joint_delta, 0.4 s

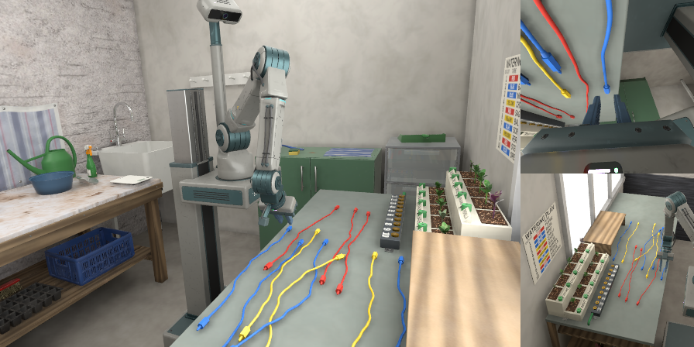R joints 32 46 -18 124 46 58 -1, 325 -155 51, -1 65 -76, -100 -1 1, 24. Torso joints 521. Base. Camera 718 -1151 472, -42 88 -23, 91 42 -6

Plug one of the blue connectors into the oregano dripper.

R498532532522545449470500 B500500500
